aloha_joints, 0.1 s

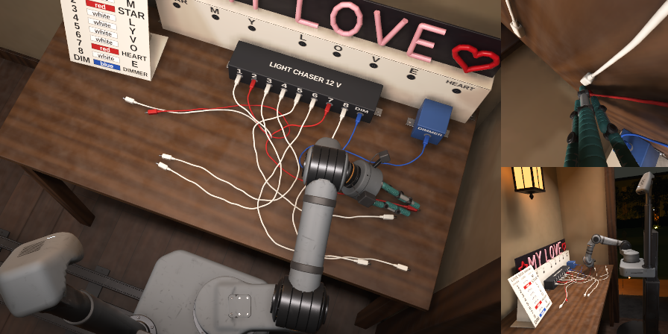R joints 69 -78 65 98 124 -74 92, 511 -345 23, 7 -86 -50, -3 50 -87, 26. Torso joints 735. Base. Camera -75 -123 1522, 34 14 -93, 35 -94 -1
[1.204, -1.357, 1.135, 1.703, 2.168, -1.291, 1.598, 0.20, 0.735, 0.000, 0.000, 0.000]

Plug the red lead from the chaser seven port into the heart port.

[1.204, -1.358, 1.136, 1.704, 2.167, -1.289, 1.599, 0.20, 0.735, 0.000, 0.000, 0.000]
